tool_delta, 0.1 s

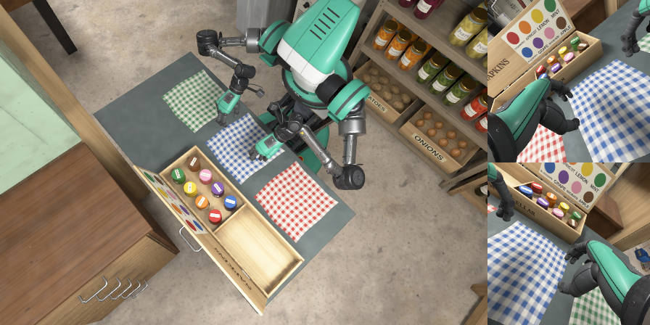R -4 1154 653, 5 99 -10, -72 -3 -69, 48, tips 15 15 124, 24 78 125, 6 78 126, -10 40 66, -21 39 60. L 119 1155 509, -8 99 7, 81 3 58, 47, tips 15 -16 124, 24 -78 125, 6 -78 126, -10 -41 66, -22 -39 60. Base. Camera 1264, 4 93 37, 100 -5 0

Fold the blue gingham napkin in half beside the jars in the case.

R497499514500500500499t500500500i500501500m500500500r500499499l500500499 L498500514500500500499t500500500i500500500m500500500r500500500l500500500 B500500500
